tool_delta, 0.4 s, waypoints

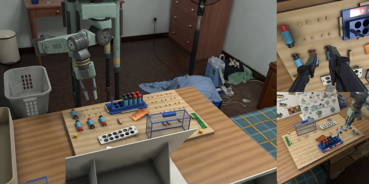R -184 698 1087, 20 97 -12, 96 -17 21, 23. Base. Camera 833, 2 53 85, 100 -4 0

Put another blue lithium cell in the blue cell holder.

R464477563515491475500 B500500500
